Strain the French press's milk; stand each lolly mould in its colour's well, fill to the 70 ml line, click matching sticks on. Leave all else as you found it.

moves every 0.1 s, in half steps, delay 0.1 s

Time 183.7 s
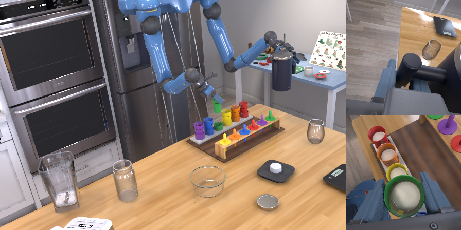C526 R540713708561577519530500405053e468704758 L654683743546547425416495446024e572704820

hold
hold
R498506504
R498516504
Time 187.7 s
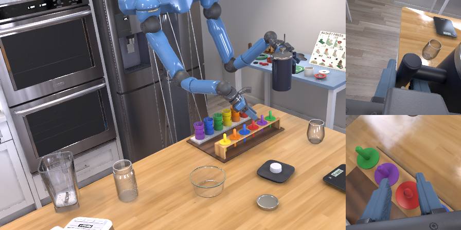C526 R582727677567574496494500400040e491688740 L654683743546547425416495446024e572704820

hold
R496510500
R496524500
R498536500
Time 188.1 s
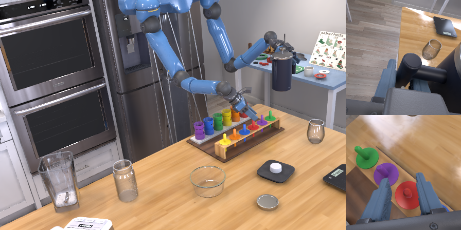C526 R582728677567574496494500400040e490688740 L654683743546547425416495446024e572704820

R498542498
R498534500
R496518500
R498506502
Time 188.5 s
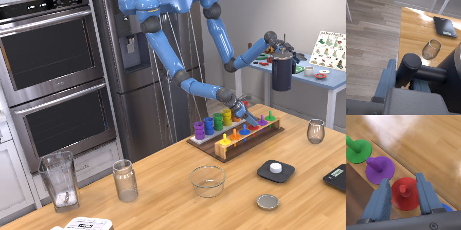C526 R582736676567574496494500400040e491688739 L654683743546547425416495446024e572704820

R498500502
hold
R498498502500500500467
hold
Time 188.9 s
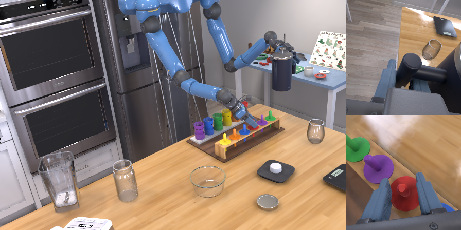C526 R582738676567574496494500400040e491688739 L654683743546547425416495446024e572704820

hold
hold
hold
hold
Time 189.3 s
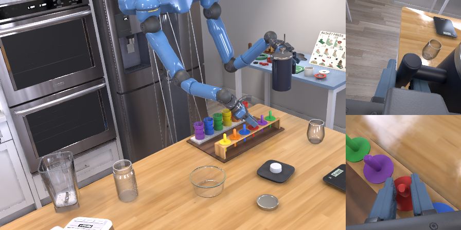C526 R582738676567574496494500400019e491688739 L654683743546547425416495446024e572704820

hold
hold
hold
hold
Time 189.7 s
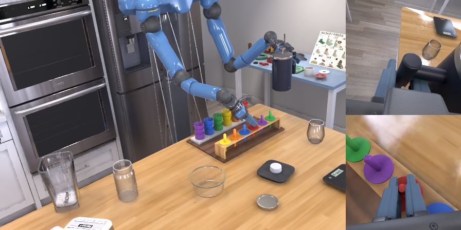C526 R582738676567574496494500400013e491688739 L654683743546547425416495446024e572704820

R498488502
R498476502
R498458502
R498444504
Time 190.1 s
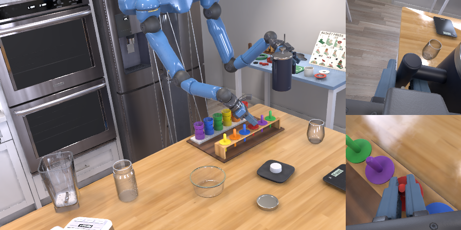C526 R582735676567574496494500400013e491688739 L654683743546547425416495446024e572704820

R497436514
R496434528
R496444550
R495458572
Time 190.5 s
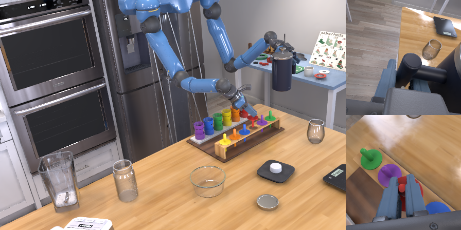C526 R582722679567574496494500400013e490690741 L654683742546547425416495446024e572704820

R493472592
R494482608
R494488614
R493490616
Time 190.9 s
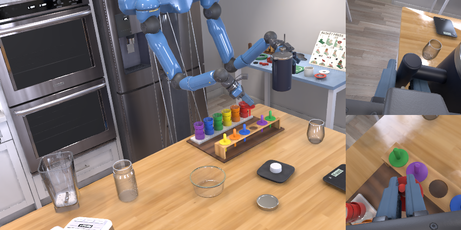C526 R581716698567574496494500400013e486697753 L654683743546547425416495445024e572704820

R491490616
R492490612
R493490598
R494492580
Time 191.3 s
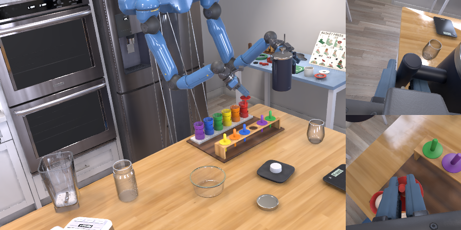C526 R580713723567574496494500400013e480703766 L654683743546547425416495446024e572704820

R496496556
R497498534
R499496516
R498498506
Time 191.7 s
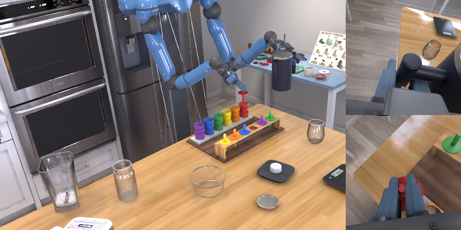C526 R580712736567574496494500400013e476705771 L654683743546547425416495446024e572704820

hold
hold
R498510502
R498526502
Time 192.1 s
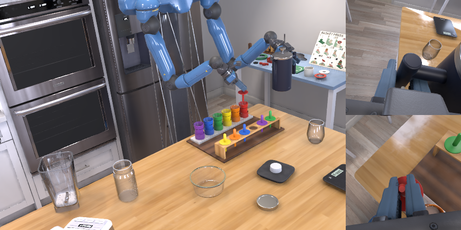C526 R580712737567574496494500400013e476705771 L654683743546547425416495446024e572704820

R496544500
R496556500
R498554502
R498546502
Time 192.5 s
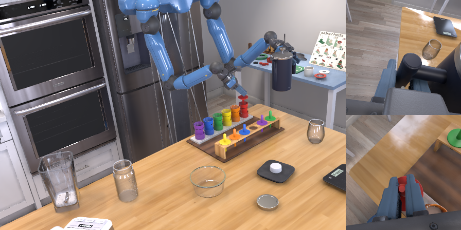C526 R580722737567574496494500400013e473706773 L654683743546547425416495446024e572704820

R498532502
R496520502
R496512502
R498514502
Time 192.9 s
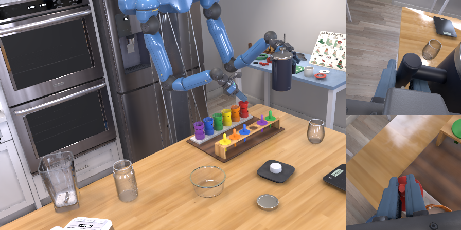C526 R580729737567574496494500400013e471706774 L654683743546547425416495446024e572704820

hold
R498514500500500502500 L500496500496500506500
L500496500
hold
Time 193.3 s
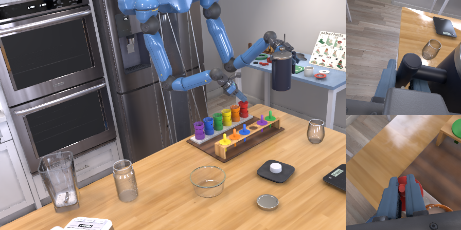C526 R580729737567574496494500400013e471706774 L653683743546547424416495446024e572704820

hold
R498506502500500502527
R498500502
R498498500
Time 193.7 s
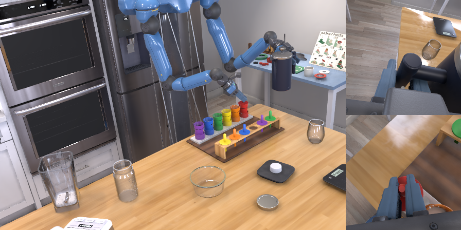C526 R580729737567574496494500400013e471706774 L654683743546547424416495446024e572704820

hold
hold
hold
hold
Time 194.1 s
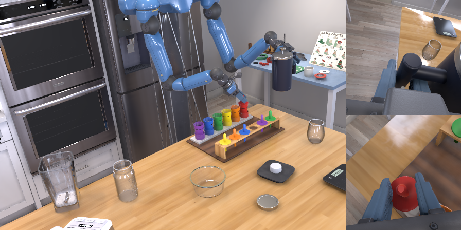C526 R580729736567574496494500400040e471706774 L654683743546547425416494446024e572704820

hold
hold
hold
R498488502
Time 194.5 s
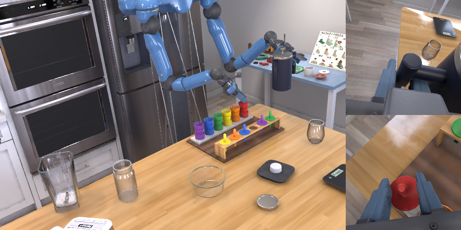C526 R580729737567574496494500400040e471706774 L654683743546547424416495446024e572704820

R498474502
R496460498
R495450490
R488452469
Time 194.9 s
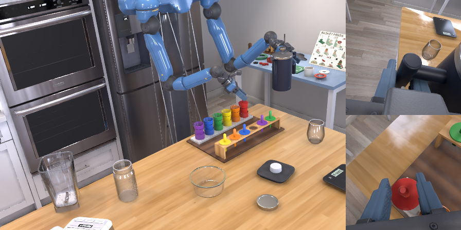C526 R579724736567574496494500400040e472706773 L654683743546547424416495446024e572704820

R482466447
R476488422
R469502403
R466510395
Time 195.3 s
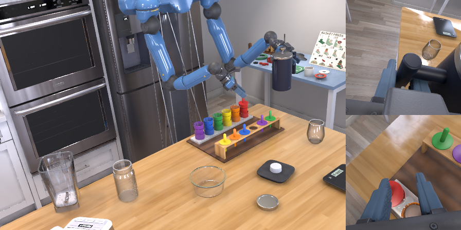C526 R576717725567574496494500400040e475705768 L654683743546547424416494446024e572704820

R466514393
R466514393
R466514393
R466514393
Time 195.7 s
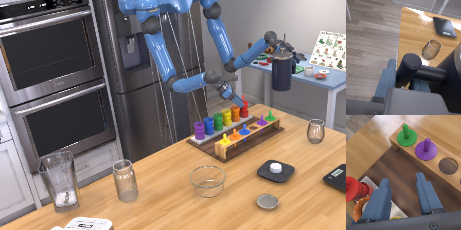C526 R569720701567574496494500400040e477702758 L654683743546547424416494446024e572704820

R464514395
R464512393
R466512395
R469510405
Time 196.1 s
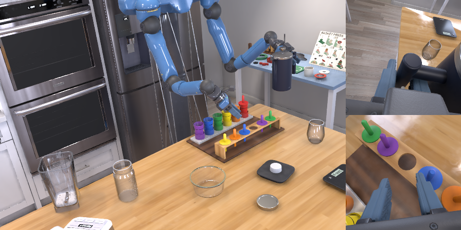C526 R560724674567574496495500400040e479694741 L654683743546547424416494446024e572704820

R472510420
R480506444
R486502467
R493500485
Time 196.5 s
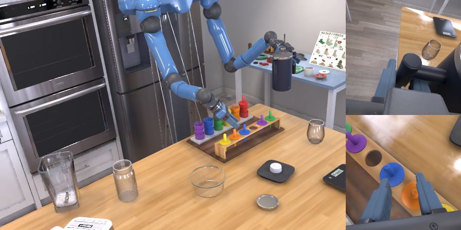C526 R555727658567574496494500400040e479687731 L654683742546547425416495446024e572704820

R496498498
hold
hold
R500510500
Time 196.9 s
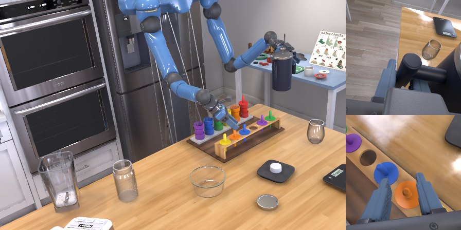C526 R555727657567574496494500400040e479687730 L654683743546547424416494446024e572704820

R500524500
R500536500
R500542500
R500534500
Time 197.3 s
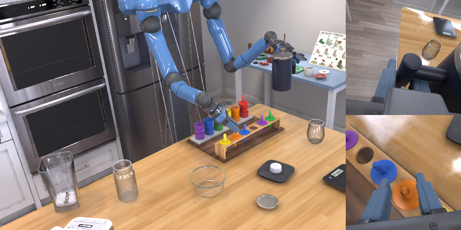C526 R555732656567574496494500400040e480687730 L654683743546547424416494446024e572704820

R498518500
R498506502
hold
hold
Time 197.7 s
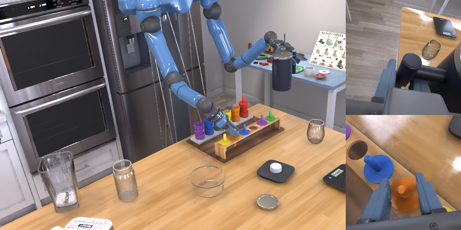C526 R555738656567574496494500400040e480686730 L654683743546547424416495446024e572704820

R498496502500500500467
hold
hold
hold
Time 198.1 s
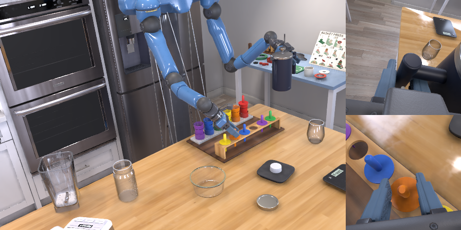C526 R555737656567574496494500400040e480686730 L654683743546547424416495446024e572704820

hold
hold
hold
hold
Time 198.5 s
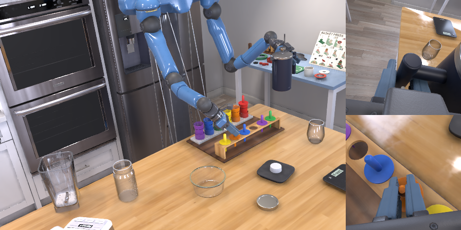C526 R555737656567574496494500400013e480686730 L654683743546547424416495446024e572704820

R498490502
R498478502
R498462502
R498448502
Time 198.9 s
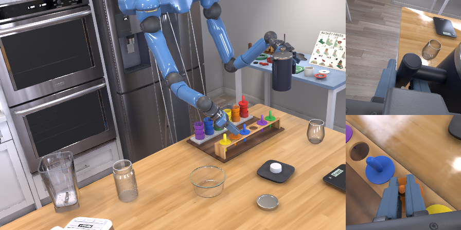C526 R555735656567574496494500400013e480687730 L654683743546547424416495446024e572704820

R499438512
R502436526
R504444548
R507456567
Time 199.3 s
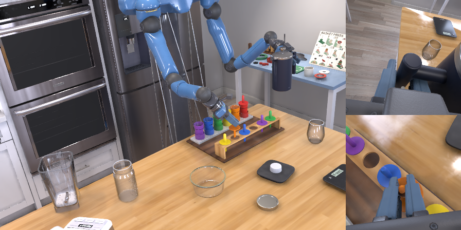C526 R556723659567575496494500400013e480688732 L654683743546547425416495446024e572704820

R510472587
R514482605
R516488613
R516490615
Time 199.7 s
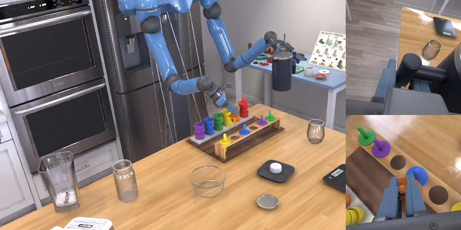C526 R559716680566575495494499400013e477698748 L654683743546547425416495446024e572704820

R516492615
R516492613
R514492611
R514490607
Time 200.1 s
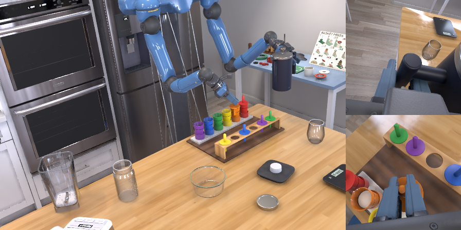C526 R563714702567575495494499400013e474703759 L654683743546547425416495446024e572704820

R511490593
R509494575
R506496551
R502496532
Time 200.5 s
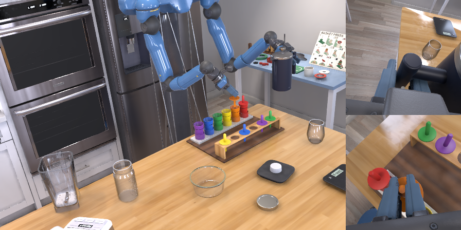C526 R566713722567574496494500400013e471706769 L654683743546547424416494446024e572704820

R501496516
hold
hold
hold
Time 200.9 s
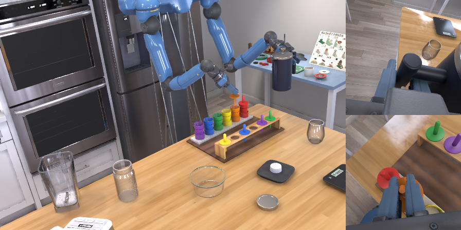C526 R566712726567574496494500400013e470706771 L654683743546547424416495446024e572704820

R498512502
R498526502
R498544504
R496558504
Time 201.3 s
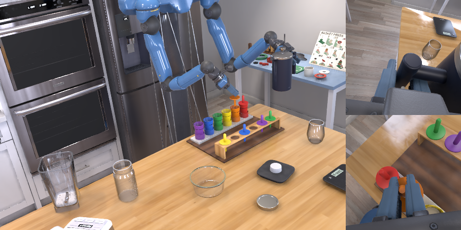C526 R567715726567575496494500400013e469706771 L654683743546547424416494446024e572704820

R496556502
R498546502
R498532502
R498522502
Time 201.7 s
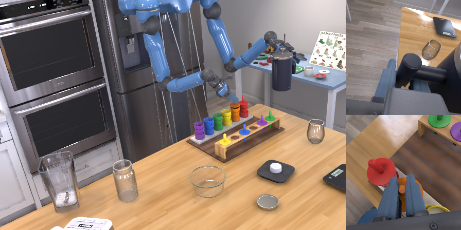C526 R567727727567574496494500400013e465707774 L654683743546547424416494446024e572704820

R496514502
R496518502
hold
hold
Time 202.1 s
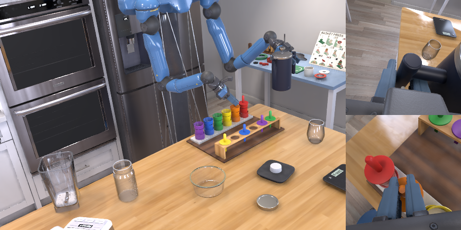C526 R566729727567574496494499400013e465707774 L653683743546547424416495446024e572704820

hold
hold
hold
R498508502500500500527
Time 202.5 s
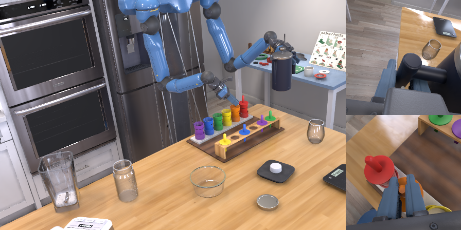C526 R566729727567574496494500400013e465707774 L654683743546547424416495446024e572704820

R498502502
hold
hold
hold
